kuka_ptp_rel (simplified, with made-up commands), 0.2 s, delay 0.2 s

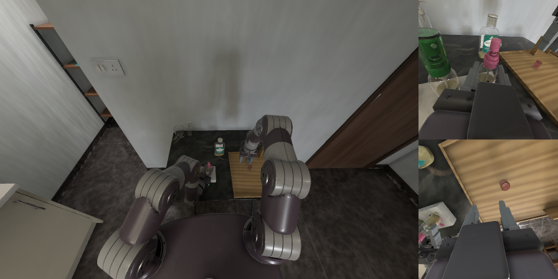R joints 13 40 33 77 1 30 -2, 479 -283 127, 0 1 -100, -22 -98 -1, 48. L joints -30 65 51 76 0 -91 0, 470 -52 93, 85 -50 -18, -51 -86 0, 39. Torso joints 760. Base. Head -6 49. Camera 21 -9 888, 65 -6 -75, -10 -100 0

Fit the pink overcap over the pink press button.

R: PTP_REL {A1 1.64, A2 4.80, A3 -0.39, A4 -3.51, A5 -0.09, A6 -0.98, A7 0.36}
L: PTP_REL {A1 0.07, A2 0.00, A3 0.03, A4 0.01, A5 -0.08, A6 -0.05, A7 0.01}
L: GRIP(28.5)
